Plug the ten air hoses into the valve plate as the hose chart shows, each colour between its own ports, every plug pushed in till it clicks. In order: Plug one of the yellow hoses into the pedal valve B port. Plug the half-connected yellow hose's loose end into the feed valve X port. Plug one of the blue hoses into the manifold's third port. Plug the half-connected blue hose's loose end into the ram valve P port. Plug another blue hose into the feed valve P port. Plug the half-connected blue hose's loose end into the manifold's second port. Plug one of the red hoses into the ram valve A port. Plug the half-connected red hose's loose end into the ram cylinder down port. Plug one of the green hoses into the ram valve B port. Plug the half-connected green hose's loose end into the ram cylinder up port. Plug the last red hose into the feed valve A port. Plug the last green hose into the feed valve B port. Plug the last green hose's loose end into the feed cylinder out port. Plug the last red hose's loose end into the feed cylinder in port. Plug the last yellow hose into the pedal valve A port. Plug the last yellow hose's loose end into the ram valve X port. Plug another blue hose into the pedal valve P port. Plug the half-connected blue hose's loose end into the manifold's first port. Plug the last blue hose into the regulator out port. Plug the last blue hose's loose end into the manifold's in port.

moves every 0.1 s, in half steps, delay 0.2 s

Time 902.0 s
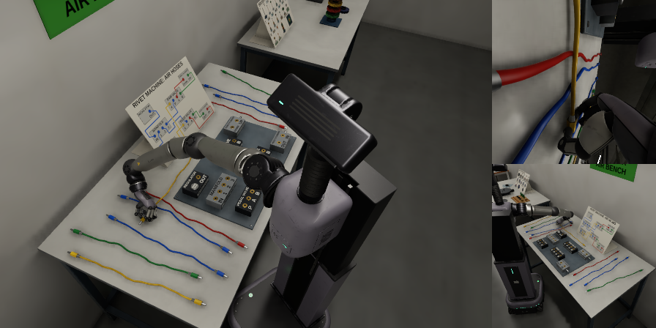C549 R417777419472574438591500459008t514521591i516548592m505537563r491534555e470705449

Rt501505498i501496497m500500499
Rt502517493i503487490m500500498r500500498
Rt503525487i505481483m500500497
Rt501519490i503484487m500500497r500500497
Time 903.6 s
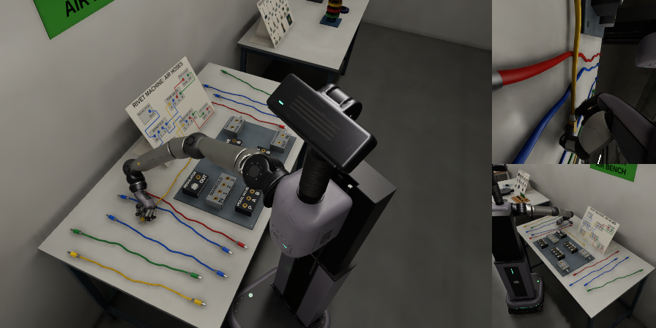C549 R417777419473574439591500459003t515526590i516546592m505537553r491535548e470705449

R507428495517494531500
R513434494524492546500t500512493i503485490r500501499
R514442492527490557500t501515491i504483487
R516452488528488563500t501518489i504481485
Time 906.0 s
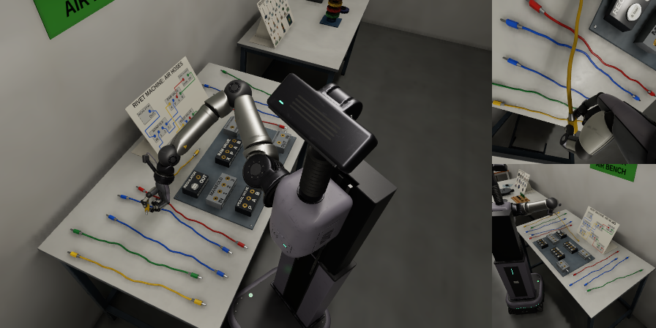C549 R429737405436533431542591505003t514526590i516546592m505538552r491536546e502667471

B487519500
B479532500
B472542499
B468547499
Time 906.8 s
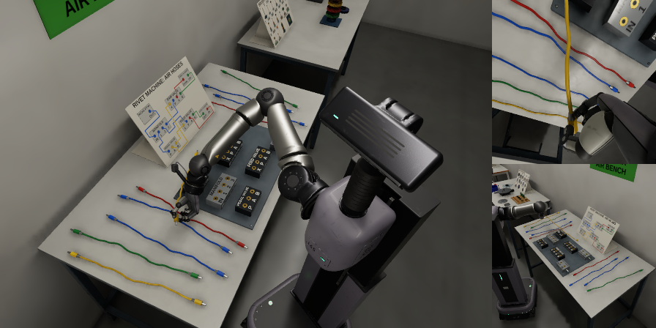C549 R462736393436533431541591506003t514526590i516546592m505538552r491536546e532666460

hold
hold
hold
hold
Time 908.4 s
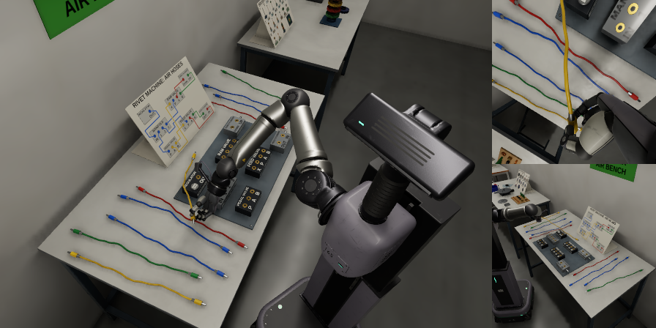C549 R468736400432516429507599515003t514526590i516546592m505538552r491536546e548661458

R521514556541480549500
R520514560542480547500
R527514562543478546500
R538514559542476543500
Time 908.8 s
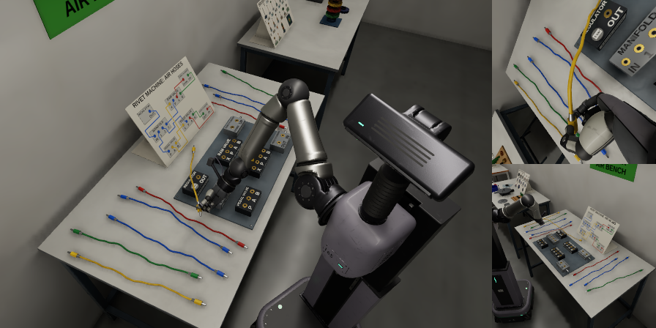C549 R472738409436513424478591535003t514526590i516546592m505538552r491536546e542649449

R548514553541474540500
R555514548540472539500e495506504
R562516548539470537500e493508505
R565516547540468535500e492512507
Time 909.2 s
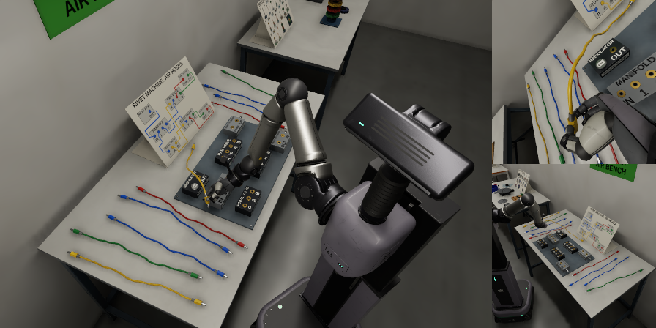C549 R480741420445518418448569550003t514526590i516546592m505538552r491536546e541649449

R567516548539466532500e495516509
R569516549539466532500t500510495i503486489r500500501e497518510
R570516550537466531500t500508496i503487490e496522511
R569516552536466530500e495526513
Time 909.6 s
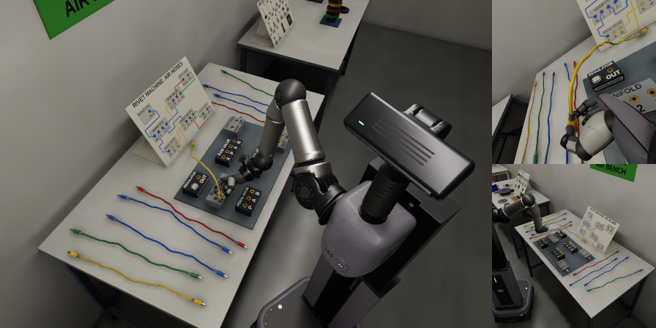C549 R490744427455526414430549552003t513526590i516546592m505538552r491536546e540650450

R568518554537464528500e494528515
R567518555535464527500e494532515
R568520558536464526500e494534515
R567520560534464525500e495536516
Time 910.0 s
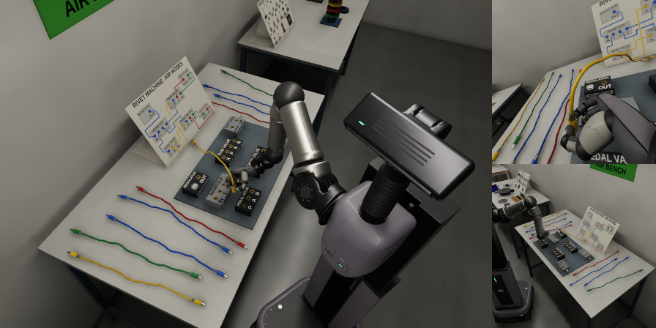C549 R502747436467538413413525544003t513526590i516546592m505538552r491536547e539655453

R564520561531466523500e493540517
R560518556527470518500
R552516549520478514500
R541514540516484509500
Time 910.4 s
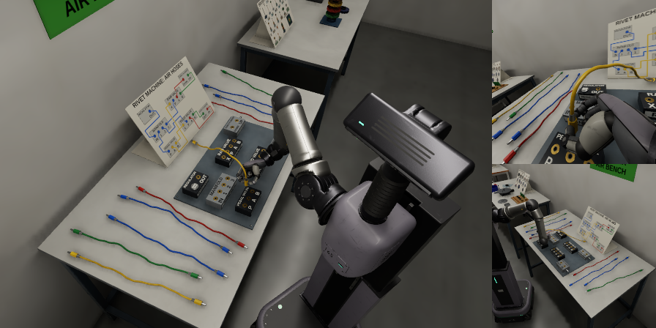C549 R513751447478550416404506528003t513526590i516546592m505538552r491536547e539661455

R527510525
R514504513
hold
hold
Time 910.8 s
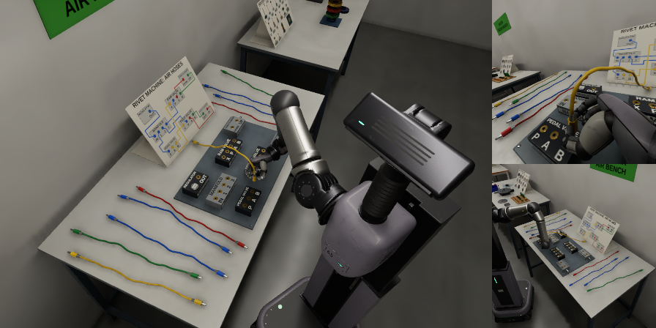C549 R519753453482555418402500522003t513526590i516546592m505538552r491536547e538665457

hold
hold
hold
R497500498
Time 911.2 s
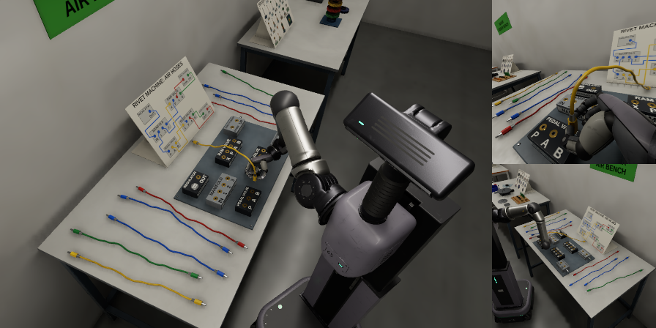C549 R519753453482555418402500522003t513526590i516546592m505538552r491536547e538665457

hold
hold
hold
hold
hold
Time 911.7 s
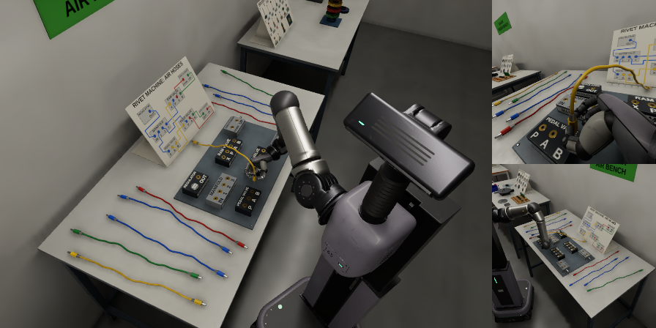C549 R519754453482555418402500522003t513526590i516546592m505538552r491536547e538665457

hold
hold
hold
Rt501509496
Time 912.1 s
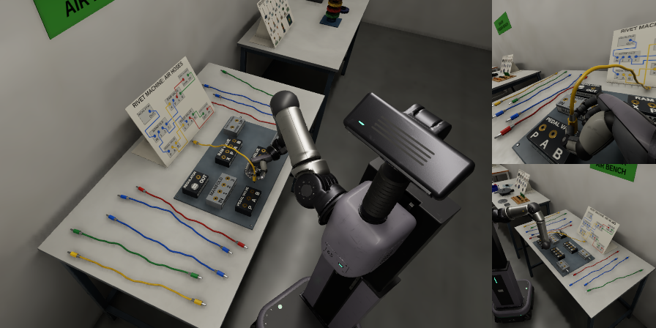C549 R519754453482555418402500522003t513526590i516546592m505538552r491536547e538665457

hold
hold
hold
hold
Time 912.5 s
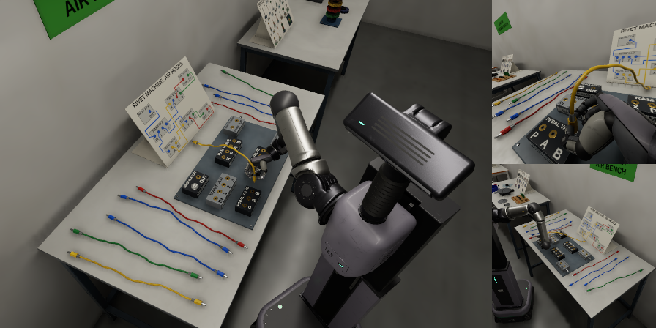C549 R519754453482555418402500522003t514526590i516546592m505538552r491536547e538665457

hold
hold
hold
hold
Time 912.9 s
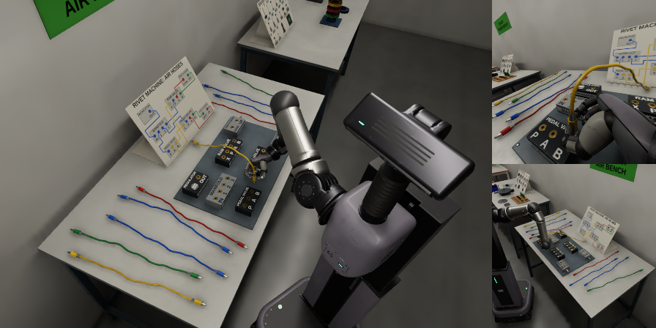C549 R519754453482555418402500522003t514526590i516546592m505538552r491536547e538665457

hold
hold
hold
hold
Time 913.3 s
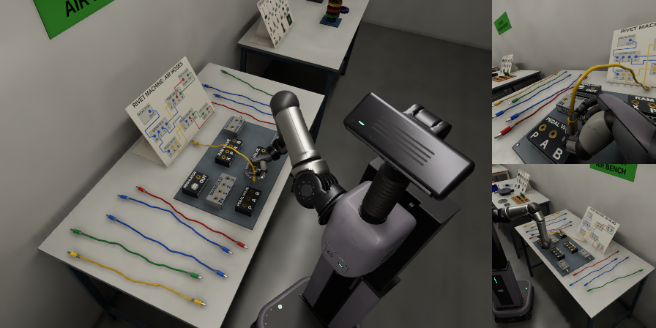C549 R519754453482555418402500522003t514526590i516546592m505538552r491536547e538665457

hold
hold
hold
hold
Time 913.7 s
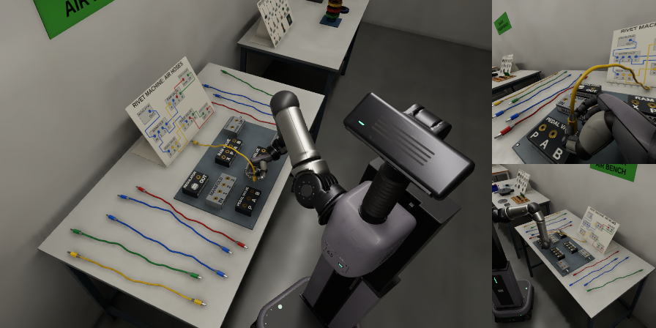C549 R519754453482555418402500522003t514526590i516546592m505538552r491536547e538665457

R496506484504500500500
R492514470508500502500
R490522462512500503500
R491526464512500503500e494502499
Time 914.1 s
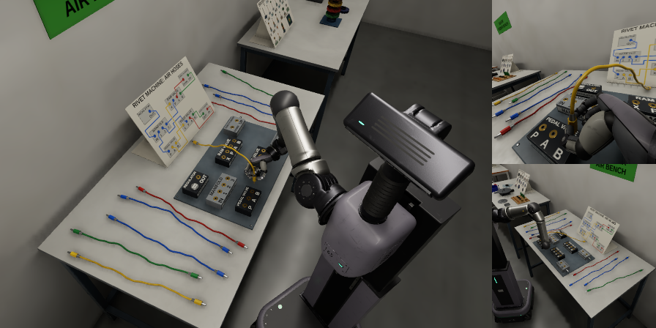C549 R518755451482556419402500522003t514526590i516546592m505538552r491536547e538665457

R492524477e488512500
R496522486504500500500
R496516495503500499500
R498512496
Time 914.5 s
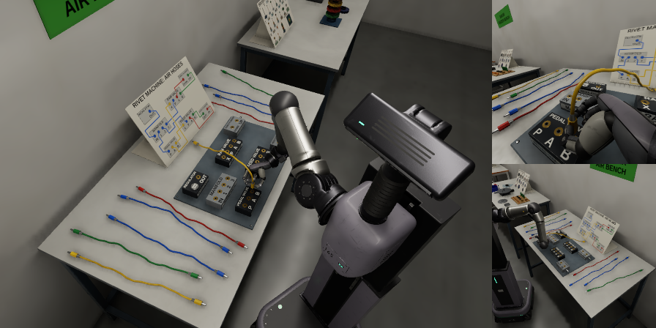C549 R517759447481560422402497522003t514526590i516546591m505538552r491536547e537666457

R497508498
R495506497
Rt501509495i503488492
R498502496
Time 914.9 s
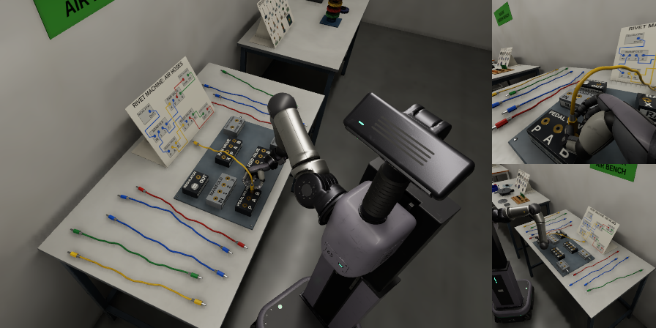C549 R517761447481560422402498522003t514526590i516546591m505538552r491536547e537668457

R502504497
R506506497
hold
hold
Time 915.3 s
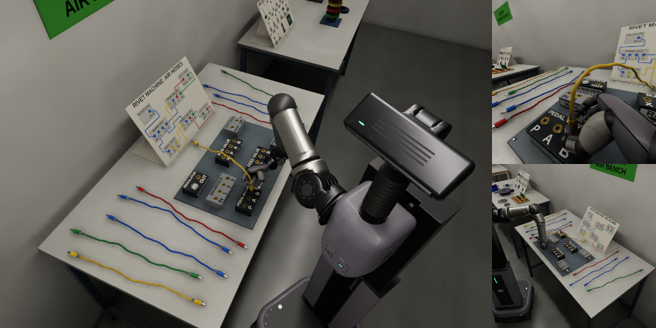C549 R517762447481560423402498522003t515526590i516546591m505538552r491536547e536668457

Rt500512494i503485490
Rt501515492i504483488
Rt501517490i505481485
Rt502520488i505479482
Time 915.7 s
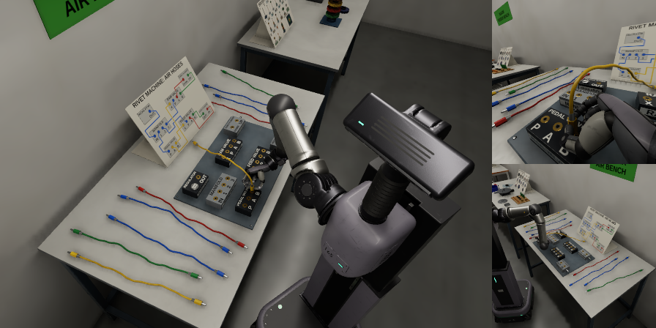C549 R517762447481560423402497522003t515526590i516546591m505538552r491536547e536669457

Rt502522486i506478480
Rt502523485i506477478
hold
Rt502522485
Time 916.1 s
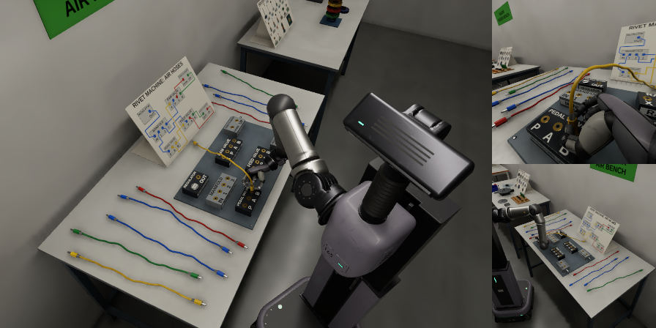C549 R517762447481560423402497522003t515527590i516546592m505538552r491536547e536669457

hold
hold
hold
R501496498
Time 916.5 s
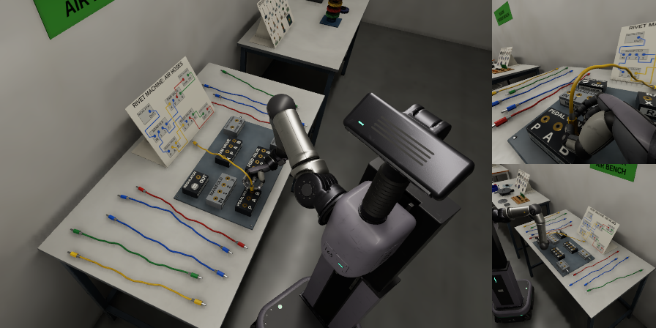C549 R517762447481560423402498522002t515527590i516547592m505538552r491536547e536669457

R502494497
R504492498
R508494498
Rt501518488i505478481r500500499
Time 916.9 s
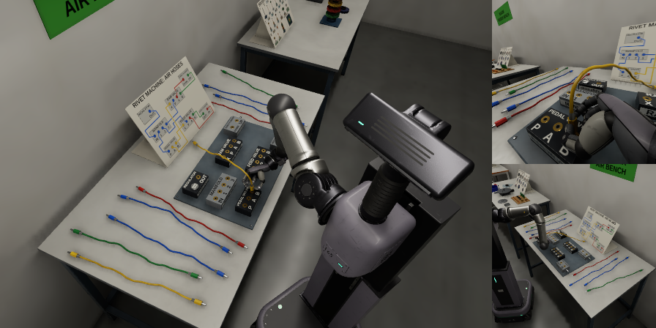C549 R517761447481560423402498522002t515527590i516547592m505538552r491536547e537668457

R505500499t500514491i504481485m500501499r500501498
R499502497t499510494i503484488r500501499
R495502497t499507496i503487491
R490502497t499510494i503484488m500500501r500500501
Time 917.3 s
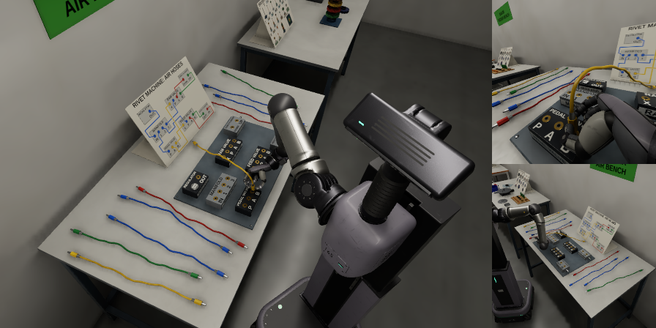C549 R518761447481560423402498522003t515527590i516546592m505539551r491537546e537668457

R489502496t500513492i504482486m500499501
Rt500516491i505481484
Rt500519489i505479481
R502500497t499515492i504482485
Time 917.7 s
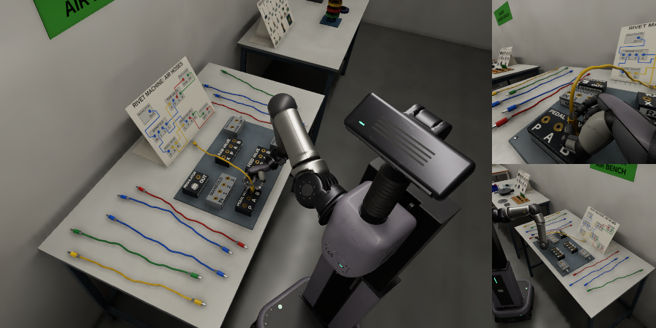C549 R517762447481560423402498522003t515527590i516546592m505538552r491537547e537668457

R505500499t499510495i504485489m500501499r500500499
R508500498t499508496i503487491
R509500501t499508496
R508502498t500511494i504484488m500499501r500500501
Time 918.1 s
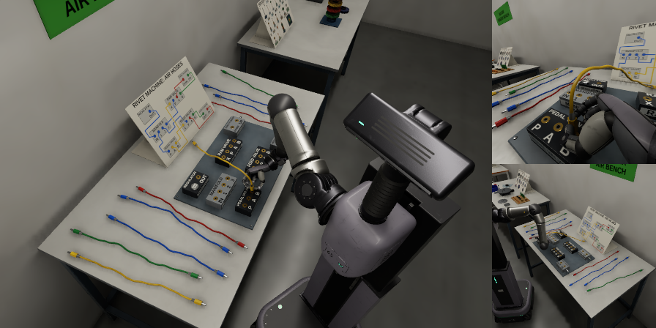C549 R517762447481560422402497522003t514526590i515546592m505539551r491537546e537668457

R505502499t500509495i504485489
R499502497t501512494i504483486
R495502497t502515492i505481484
R493502496t502517490i505479481
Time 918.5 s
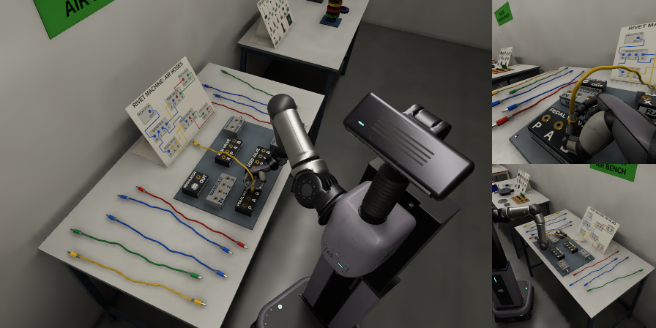C549 R518762447481560423402497522003t513527590i515547592m505538552r491537547e537669457

R491502495t503520489i506477479
Rt502522486i506476476
R498502496t501518490i505479480
R501502498t500514493i504481484m500501499r500500499
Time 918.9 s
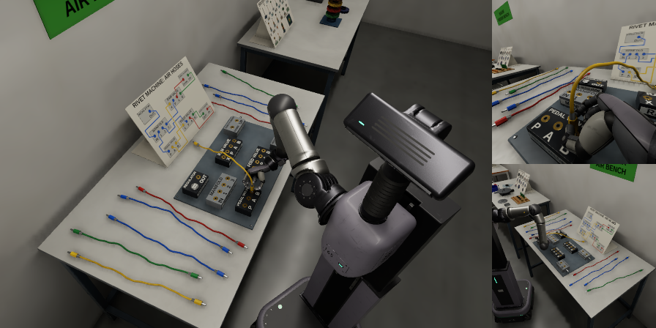C549 R517762447481560423402498522002t515527589i516546592m505538552r491537547e537669457

R501504498t499510495i503484487
Rt500512493i504482485
Rt500515492i504480483
Rt501518490i505478480m500499501r500500501
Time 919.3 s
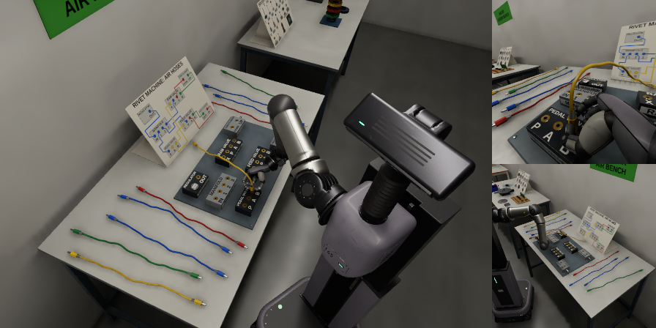C549 R517763447481560422402498522003t515527589i516546592m505539551r491537546e537669457

Rt501520488i506477477
Rt501521487i506476476
hold
hold
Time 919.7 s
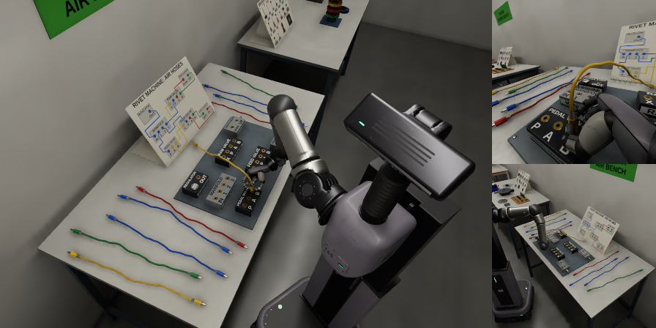C549 R517763447481560422402498522002t515527589i516546592m505538552r491537547e537669457

hold
hold
hold
R501506498510500499500
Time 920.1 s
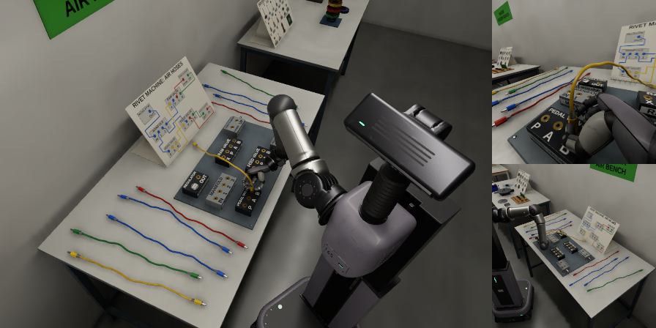C549 R517763447481560422402498522002t515527589i516546592m505538552r491537547e537669457

R503508499517498498500
R503510499517490498500
R503510499511482497500
R502508501
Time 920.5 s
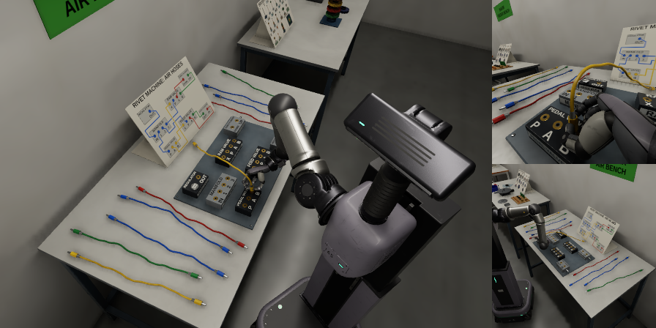C549 R517763446483566426402496519001t516528589i516546592m505538552r491537547e537668457

hold
R500502500500496500500
hold
hold
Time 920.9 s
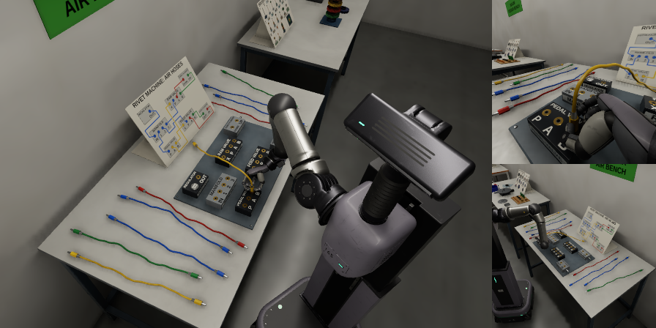C549 R517764447488566426401497514001t515528589i516546591m505538552r491537547e537668457

hold
Rt501520489
hold
hold
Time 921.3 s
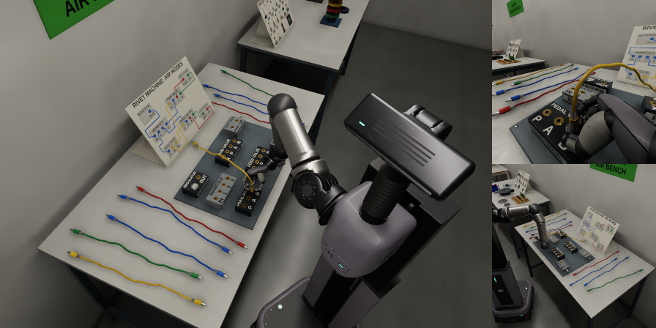C549 R518764447488566426401497513001t515528589i516546591m505538552r491537547e536668457

hold
hold
hold
hold
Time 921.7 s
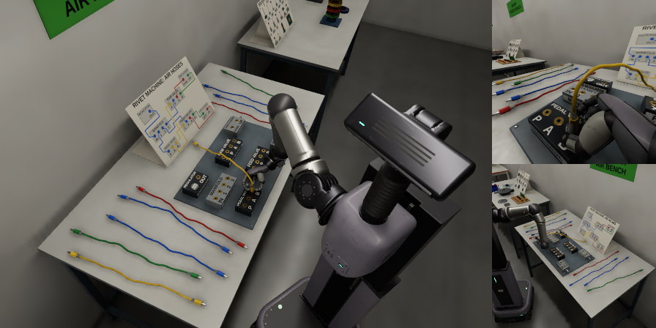C549 R517764447488566426401497513001t515528589i516546591m505538552r491537547e536668457

hold
hold
hold
hold
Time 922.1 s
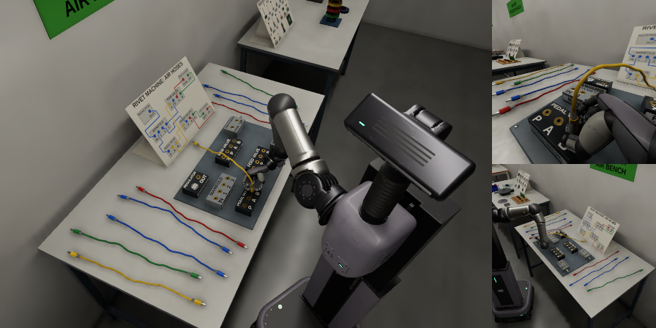C549 R517764447488566426401497513001t515528589i516546591m505538552r491537547e536668457

hold
hold
hold
R500500500t500517492i505479481
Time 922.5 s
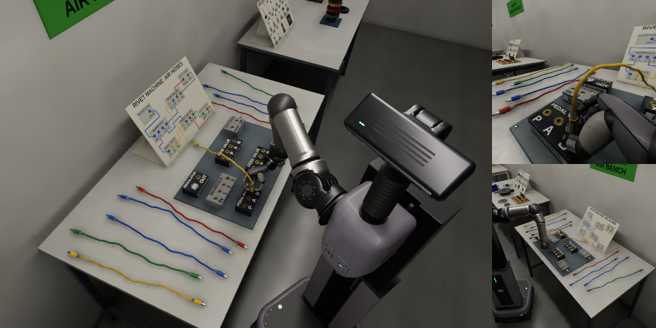C549 R517764447488566426401497513001t515528589i516546591m505538552r491537547e536668457

R501498498500502500500t500507497i502490494
R502492501500510500500t500499500i500501500e501494498
R505488503502518501500t500498500i500502500e505488499
R505488503503516499500t500497500i500502500
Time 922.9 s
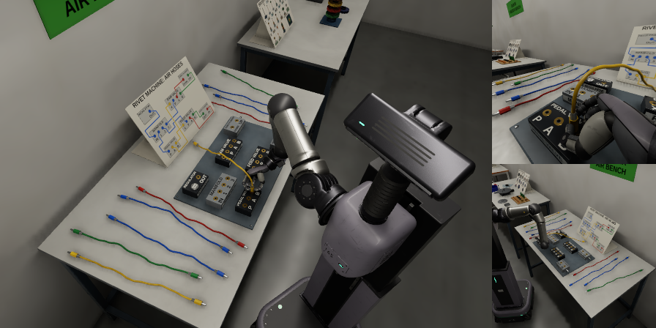C549 R518763447486566426401497516004t515526590i515548592m505538552r491537547e537668457

Rt500497499i500502499
hold
Rt500501500
Rt500502500
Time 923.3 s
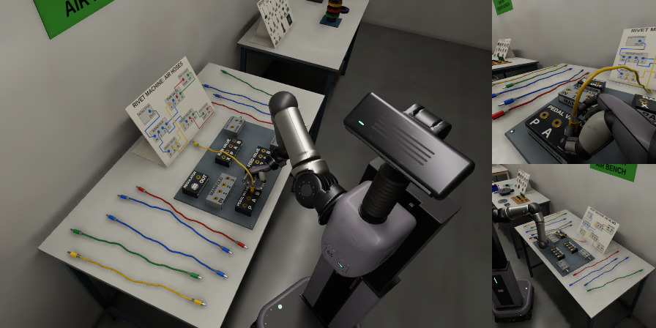C549 R518762447482567428402497522008t514523589i515551592m505538552r491537547e537666457

hold
hold
hold
Rt500503501i500496500m500499510r500497509
Ri500495500
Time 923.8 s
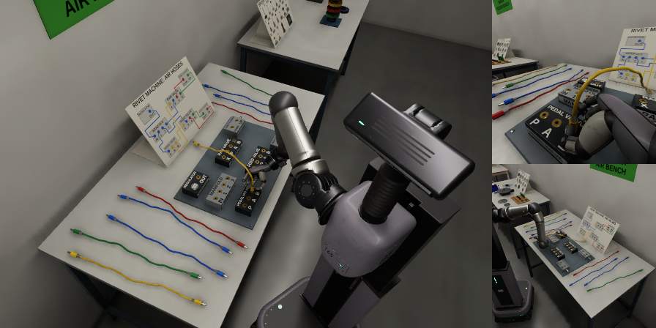C549 R518762447482567428402497522006t514525589i515551591m505538552r491537547e537666457

Rt500503501i500501500
Rt501504499i501495497r500500501
Rt502514492i503485490m500500498r500500498
Rt503522485i505477482
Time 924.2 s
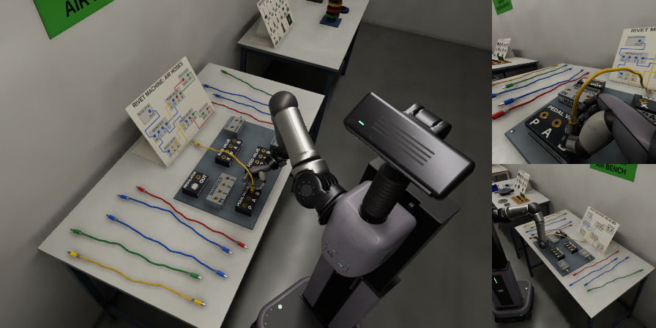C549 R518762447482567428402497522002t515528590i515549592m505536562r492534555e537666457

Rt504524483i506477480m500500497r500500498
R501502498t503525482i505476479m500500497r500500498
R501504498t503522486i505478483r500500498
R503506499t502520487i505479484m500500497r500500498
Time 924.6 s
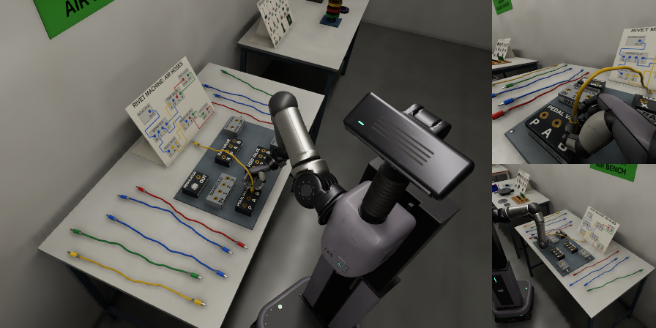C549 R518762447482567428402497522001t516529589i516549591m505536559r492534553e537666457

Rt502522485i505477481r500500498
R503504499t502524483i506475478m500500497r500500498
Rr500500498
Rm500500498r500501498
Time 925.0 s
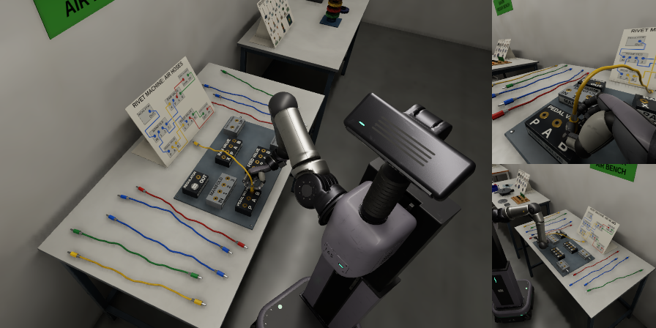C549 R518763447482567428402497522001t516530589i516549592m505536555r492534550e537666457

Rm500501498r500501498
R503508499500492500500
R503514499500478500500
R500516500501464498500r500501499
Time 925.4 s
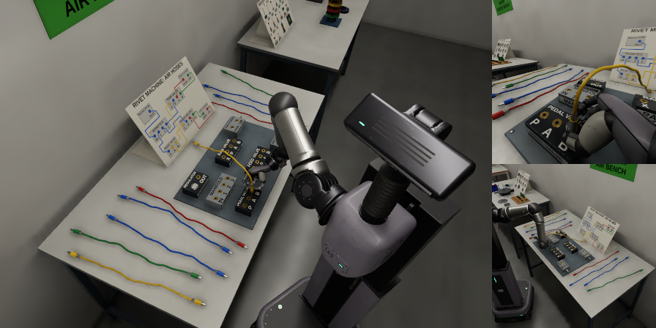C549 R518763447482567428402496521001t516530589i516549592m505537553r492535548e537667457

R500516500501454498500
R500514500502452497500
R499512502501450498500
R499510502499468497500t502522486i506475479
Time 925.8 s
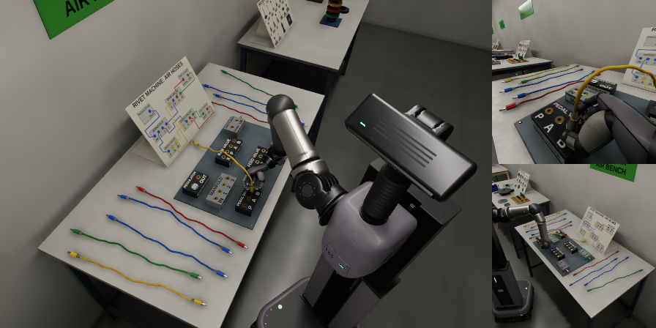C549 R518764447498567426400496498000t517531587i516549592m505537553r491536547e534669457

R499510502499496497500
R501510503501526498500e500502500
R502510501501542498500
R502510504501540498500
